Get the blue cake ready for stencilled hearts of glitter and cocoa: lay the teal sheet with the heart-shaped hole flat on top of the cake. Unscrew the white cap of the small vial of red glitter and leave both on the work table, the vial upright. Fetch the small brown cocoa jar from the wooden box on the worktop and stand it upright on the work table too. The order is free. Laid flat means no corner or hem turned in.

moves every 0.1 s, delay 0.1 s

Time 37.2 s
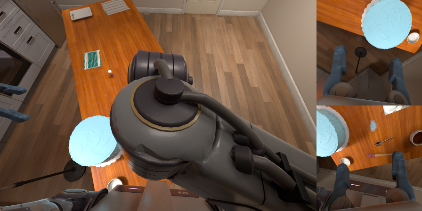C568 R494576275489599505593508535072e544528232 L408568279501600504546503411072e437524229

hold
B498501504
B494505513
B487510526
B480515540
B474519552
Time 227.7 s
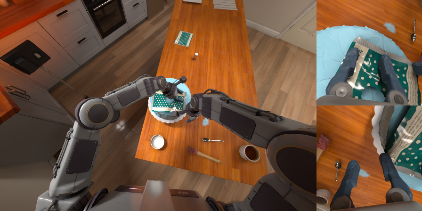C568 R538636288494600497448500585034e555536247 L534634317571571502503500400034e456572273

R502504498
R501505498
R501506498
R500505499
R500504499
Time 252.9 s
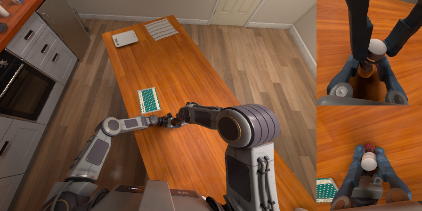C568 R536666289500600500553500415023e547556263 L539674289596529497497500400022e449615271

R501495500
R500495500500493500500
hold
hold
hold
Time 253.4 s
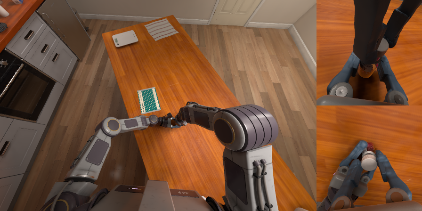C568 R536665289500600500575500434023e546555262 L539674289596529497497500400022e449615271

hold
R506490500
R514482500
R530485499
R543498499 L500500500500500500526
R546517498
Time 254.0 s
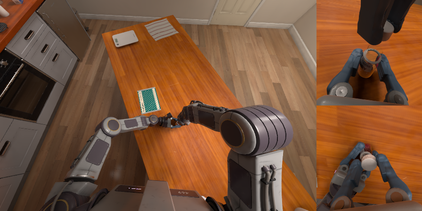C568 R542660289500600500575500434023e551551261 L539674289596529497497500400022e449615271

R539532498
R524541499501500499500
R511543499
R503536500
R500526500 L498500500
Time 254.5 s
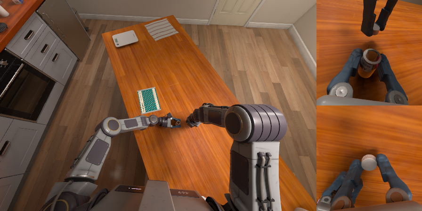C568 R555675289500600500575500433023e556564267 L539674289596529497497500400027e449615271

R499514500 L488497501
L476495501
L467492501
L467492501
L477494501
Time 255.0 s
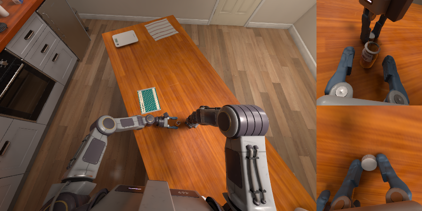C568 R555680289500600500575500434023e556567268 L531672289596529498498500400048e441611273

L489497500500501500500
hold
hold
hold
R500500500500500500516
hold
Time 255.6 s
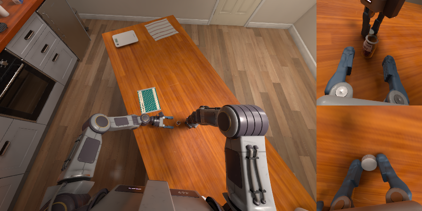C568 R555680289500600500575500434023e556567268 L527671289596529497497500400048e439610273

hold
hold
hold
hold
R500489501 L496489501499496500524
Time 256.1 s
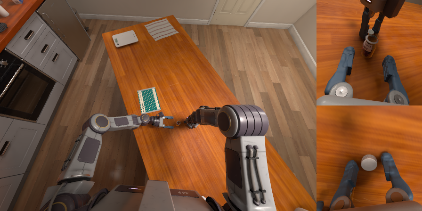C568 R555680289500600500575500434040e556567268 L527671289596529497497500400048e439610273

R501468501e504472490 L491470502498489501500
R501454503503500501500 L482456505497483502500
R502453506508500501500 L474453508497480502500
R503458508514500502500 L466460512497480502500
R504462510518500502500 L459467515497480501500
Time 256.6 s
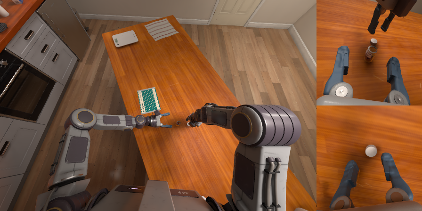C568 R556664290499600509575507434040e557552262 L518656292593532518520497402072e426595274

R505464512520500503500 L454472518497480501500
R506464513520500503500 L451475519497479501500
R506464513520500503500 L450476520497479502500
R505464513521500503500 L450476520497479502500
R506464513521500503500 L450476520496479502500
